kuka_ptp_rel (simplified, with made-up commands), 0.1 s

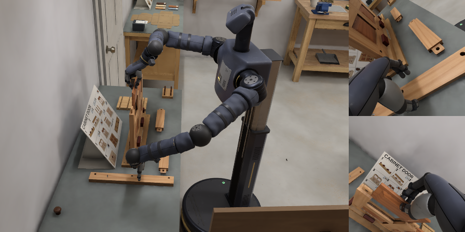R joints 95 24 -79 100 60 -98 80, 566 -51 413, -1 0 -100, 99 -16 -1, 1, tips 15 37 125, 24 54 125, 6 52 125, -10 43 56, -22 42 51. L joints 67 27 -95 45 -54 67 77, 575 192 59, 0 1 -100, 26 97 1, 59, tips 15 -10 124, 24 -83 125, 7 -84 126, -10 -40 66, -21 -39 60. Torso joints 791. Base. Camera 759 1440 1268, -22 -80 -56, -97 23 5

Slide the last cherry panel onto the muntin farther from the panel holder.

R: PTP_REL {A1 -1.25, A2 0.06, A3 -0.48, A4 0.01, A5 -0.75, A6 0.48, A7 0.69}
R: GRIP(0.0)
L: PTP_REL {A1 -0.03, A2 -0.16, A3 0.01, A4 -0.29, A5 0.02, A6 0.08, A7 -0.09}
L: GRIP(59.0)
